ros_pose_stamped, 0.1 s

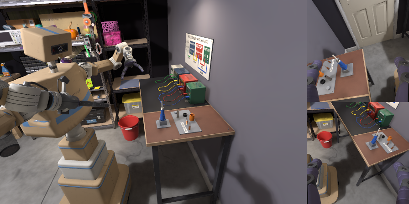R 347 -254 1177, 26 80 -55, 97 -24 11, 126, tips 0 -74 146, 0 74 147. L 401 216 1145, 29 -84 -46, -94 -18 -27, 126, tips 0 75 146, 0 -74 147. Base. Camera 681 -760 1468, -13 87 -48, 99 12 -7
right_pose: {position: {x: 0.3474, y: -0.2539, z: 1.1769}, orientation: {x: -0.675, y: -0.564, z: -0.403, w: 0.253}}
right_gripper: {position: 0.1261}
right_thumb: {thumb_x: 0.0000, thumb_y: -0.0744, thumb_z: 0.1461}
right_index: {index_x: 0.0000, index_y: 0.0736, index_z: 0.1468}
left_pose: {position: {x: 0.4007, y: 0.2156, z: 1.1446}, orientation: {x: 0.609, y: -0.597, z: 0.467, w: 0.233}}
left_gripper: {position: 0.1261}
left_thumb: {thumb_x: 0.0000, thumb_y: 0.0746, thumb_z: 0.1460}
left_index: {index_x: 0.0000, index_y: -0.0741, index_z: 0.1465}
base: {forward: 0.0000, left: 0.0000, turn_left: 0.000}

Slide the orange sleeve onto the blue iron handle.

right_pose: {position: {x: 0.3473, y: -0.2556, z: 1.1767}, orientation: {x: -0.674, y: -0.564, z: -0.404, w: 0.253}}
left_pose: {position: {x: 0.4008, y: 0.2145, z: 1.1448}, orientation: {x: 0.609, y: -0.597, z: 0.467, w: 0.232}}
base: {forward: 0.0348, left: -0.0486, turn_left: -0.018}
